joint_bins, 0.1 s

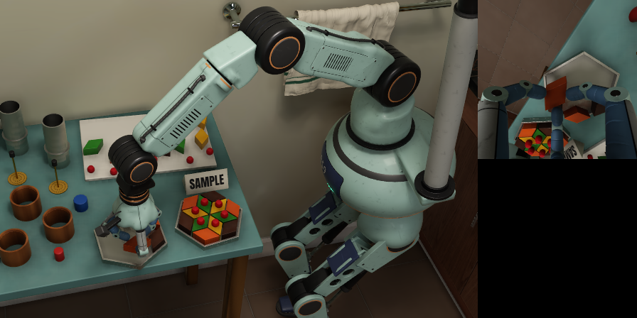R joints -18 47 73 -4 52 103, 563 193 63, 0 -1 -100, 13 -99 1, 31, tips 0 -26 133, 19 11 132, -20 11 132. Torso joints 250. Base. Camera 638 1125 1248, -21 -68 -70, -97 22 8

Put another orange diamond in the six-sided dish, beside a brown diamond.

128 129 127 128 128 128 29 128 128 128 128 128 128 128 128 128 128 128 128 128
